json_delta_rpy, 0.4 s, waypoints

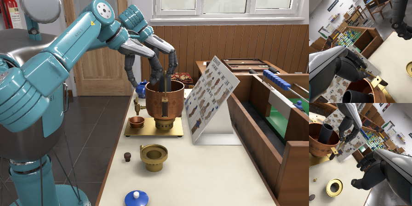R 539 -184 306, 8 4 -100, 94 34 8, 37, tips 15 21 124, 24 73 125, 7 73 125. L 604 -36 288, 8 -4 -100, -98 17 -9, 6, tips 15 -35 124, 24 -57 126, 6 -57 125. Base. Camera 592 -862 529, -3 92 -40, 100 3 -1

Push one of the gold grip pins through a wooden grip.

{"right": {"position": {"x": 0.2, "y": 0.0, "z": 0.1}, "thumb": {"thumb_x": 0.2, "thumb_y": 0.3, "thumb_z": 0.0}, "index": {"index_x": 0.0, "index_y": 0.1, "index_z": 0.0}}, "left": {"position": {"x": -1.0, "y": -0.2, "z": -4.5}, "rotation": {"roll": 0.4, "pitch": 0.2, "yaw": 0.0}, "grip": 0.00, "thumb": {"thumb_x": 1.1, "thumb_y": -3.1, "thumb_z": -1.2}, "index": {"index_x": -1.0, "index_y": 3.5, "index_z": -1.1}, "middle": {"middle_x": 0.0, "middle_y": 1.9, "middle_z": -1.0}}, "base": {"forward": -0.1, "left": 0.0, "turn_left": 0.0}}
